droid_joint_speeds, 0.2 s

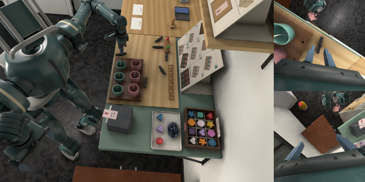R joints -8 131 34 100 -45 101 -151, 356 -322 317, 0 0 -100, 0 100 0, 110. L joints 102 114 -94 138 -88 99 -113, 223 420 60, 0 0 -100, -68 73 0, 30. Torso joints 371. Base. Camera 719 -362 1031, -23 49 -84, 88 48 4

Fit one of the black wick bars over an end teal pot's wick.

[0.00, 0.00, 0.00, 0.00, 0.00, 0.00, 0.00, 0.00, -0.01, 0.02, -0.02, -0.01, -0.01, -0.02, -0.04, 0.73, 0.000, 0.000, 0.000, 0.00]
